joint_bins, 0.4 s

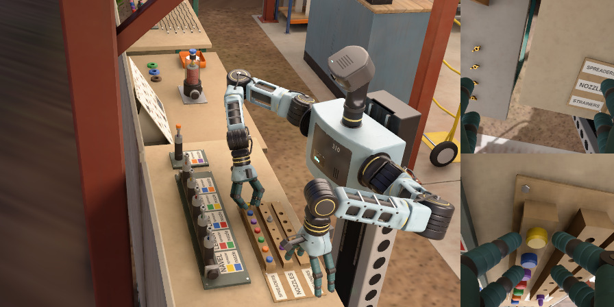R joints 102 69 -112 137 -82 53 64, 337 -109 931, 1 49 -87, -100 2 0, 27, tips 18 -22 132, 19 21 131, -19 21 131, -19 -21 131. L joints 135 65 -117 87 -73 106 -70, 462 400 1126, 0 0 -100, 0 -100 0, 112, tips 19 66 131, 19 -66 131, -19 -66 131, -19 66 131. Torso joints 678. Base. Camera 1113 1166 2076, -40 -74 -54, -89 45 5

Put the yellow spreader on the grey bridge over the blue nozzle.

128 128 128 128 128 128 128 6 128 134 128 128 123 128 128 123 128 128 133 128 128 128 128 128 128 128 128 255 128 128 128 128 128 128 128 128 128 128 128 128 128 128 128 128
